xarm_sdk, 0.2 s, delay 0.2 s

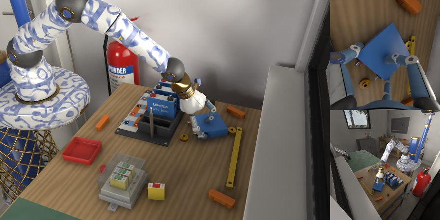R 695 81 35, 42 22 -88, 79 -56 24, 68, tips 0 -61 146, 5 4 136, -45 38 146. Base. Camera 823 -711 692, -26 75 -61, 94 33 0
arm.set_servo_cartesian([694.6, 80.8, 34.9, 164.7, -24.5, 61.4])
arm.set_gripper_position(407)
arm.move_thumb(0.0, -60.7, 145.8)
arm.move_index(4.7, 4.4, 135.5)
arm.move_middle(-45.0, 38.1, 146.1)
base.move(0.0, 0.0, 0.0)

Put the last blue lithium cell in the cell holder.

arm.set_servo_cartesian([694.0, 80.7, 57.9, 164.5, -24.4, 61.5])
arm.set_gripper_position(317)
arm.move_thumb(1.0, -18.7, 138.8)
arm.move_index(4.8, 3.0, 134.6)
arm.move_middle(-10.0, -12.8, 127.1)
base.move(-0.1, 0.0, 0.0)
